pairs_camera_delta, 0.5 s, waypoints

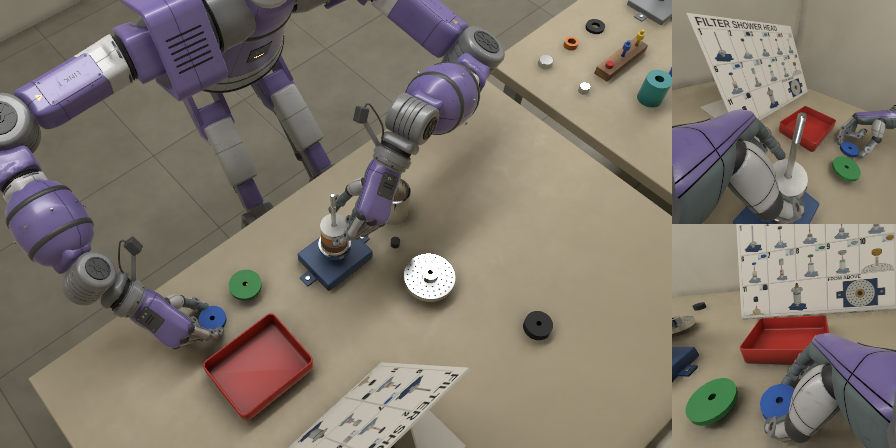R -223 168 1237, 55 10 83, 57 69 -45, 25, tips 16 18 124, 15 74 125, 6 44 66, -10 42 59. L 1 1 1212, -62 46 63, -8 -84 53, 34, tips 15 -13 124, 15 -81 125, 6 -44 75, -10 -40 66. Base. Camera 1142, -2 -54 -84

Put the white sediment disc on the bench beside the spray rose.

R: position x=+0 y=+1 z=+2 rotation rx=-0.1 ry=-0.1 rz=+0.1 grip=+2 thumb thumb_x=+0 thumb_y=-2 thumb_z=+0 index index_x=+0 index_y=+2 index_z=+0 middle middle_x=+0 middle_y=+0 middle_z=+0 ring ring_x=+0 ring_y=+0 ring_z=+0 | L: position x=+0 y=+0 z=+0 grip=-9 thumb thumb_x=+0 thumb_y=-6 thumb_z=+0 index index_x=+0 index_y=+7 index_z=+0 middle middle_x=+0 middle_y=+0 middle_z=+0 ring ring_x=+1 ring_y=+1 ring_z=+0 | base forward=+0 left=+0 turn_left=+0.0
